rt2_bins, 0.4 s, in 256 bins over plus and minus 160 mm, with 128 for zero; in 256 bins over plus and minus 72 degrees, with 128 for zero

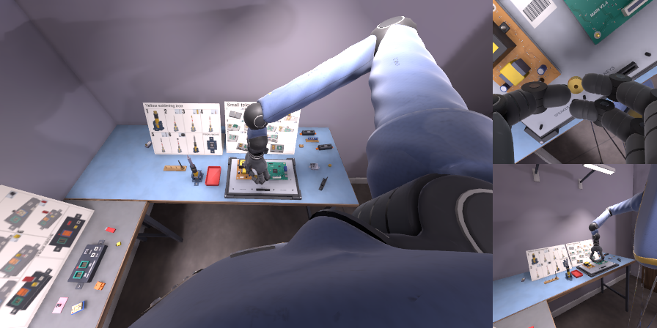R 506 -233 864, -1 0 -100, -91 -41 0, 4, tips 0 -16 159, 15 16 161, -15 5 158. Base. Head -22 54. Camera 124 -35 1577, 54 -22 -81, -37 -93 0

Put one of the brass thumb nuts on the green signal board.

0 125 86 114 128 128 128 255 128 128 128 128 128 128 128 128 128 128 128 128 128 128
